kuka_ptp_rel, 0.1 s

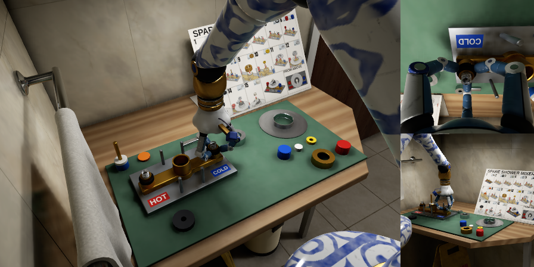R joints -8 42 -5 96 5 43 -60, 556 34 50, 0 0 -100, 51 86 0, 31, tips 0 -25 131, 20 11 131, -20 12 131. Torso joints 526. Camera 76 300 566, 69 -34 -64, -48 -87 -6

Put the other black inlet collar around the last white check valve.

PTP_REL {A1 0.06, A2 0.00, A3 0.09, A4 0.02, A5 -0.08, A6 -0.02, A7 -0.26}
GRIP(33.5)
SET_index({index_x 1.6, index_y 0.5, index_z 0.0})
SET_middle({middle_x -1.6, middle_y 0.4, middle_z 0.0})
